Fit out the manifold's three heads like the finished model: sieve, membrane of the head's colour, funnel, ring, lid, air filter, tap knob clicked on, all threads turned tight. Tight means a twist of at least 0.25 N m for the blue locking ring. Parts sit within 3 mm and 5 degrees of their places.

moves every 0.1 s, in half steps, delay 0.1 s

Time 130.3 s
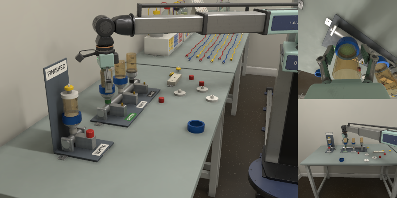C522 R461610549500600500451500587070e485554558

R500500500502346500500
R500500500502346500500
R500500500500346500500
R500500500500346500500
R500500500500346500500
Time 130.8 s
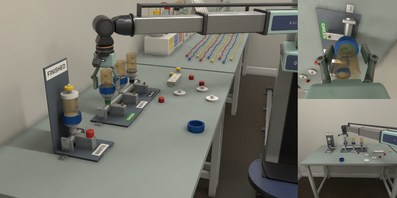C522 R461610549500600500400500493070e485554557

R500500500500346500500
R500500500500346500500
R500500500500346500500
R500500500500348500500
R500500500500356500484
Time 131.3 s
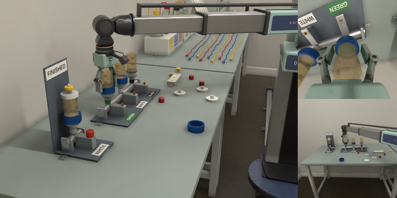C522 R461610549500600500463500407070e485554557

R500500500500396500500
R500500500500442500500
hold
hold
hold
